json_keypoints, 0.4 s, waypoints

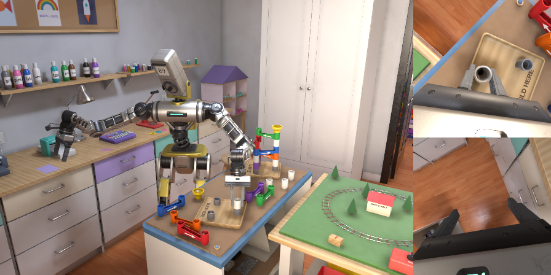R 438 -547 191, 28 -24 -93, -64 -77 0, 110. L 628 364 70, 46 1 -89, 3 -100 0, 31. Base. Camera 1870 395 780, -94 -12 -31, -12 99 -2
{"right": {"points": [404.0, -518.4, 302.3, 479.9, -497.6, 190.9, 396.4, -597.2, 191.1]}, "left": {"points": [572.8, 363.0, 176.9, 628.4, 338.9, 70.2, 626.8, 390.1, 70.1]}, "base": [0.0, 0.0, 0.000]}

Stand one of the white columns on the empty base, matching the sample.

{"right": {"points": [403.7, -518.9, 302.0, 480.3, -497.8, 191.1, 396.7, -597.3, 190.6]}, "left": {"points": [572.7, 362.6, 174.2, 628.6, 329.0, 67.5, 626.4, 399.2, 67.4]}, "base": [-0.1, 0.0, 0.000]}
